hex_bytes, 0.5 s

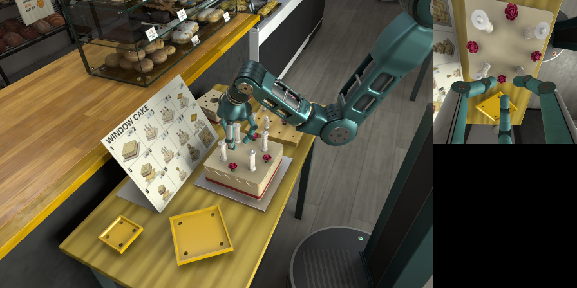R 17 614 726, 3 100 -5, 62 -5 -78, 35, tips 0 -26 152, 23 13 152, -23 13 152. Base. Camera 782, -5 65 76, 100 7 0

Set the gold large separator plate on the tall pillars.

3429D3A7F84782E4DEC2F800800800800800800800800800800800800
